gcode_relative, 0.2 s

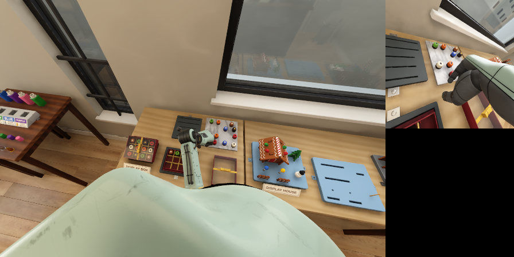R 446 315 75, -1 0 -100, 98 -18 -1, 17, tips 19 31 149, 20 81 150, 8 53 89, -14 48 80. Base. Head 44 56. Camera 81 49 915, 40 39 -83, 69 -72 0

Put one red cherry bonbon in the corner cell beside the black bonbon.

G91 G1 X43.1 Y-16.7 Z-1.1 A0.0 B0.0 C0.0 S17.0
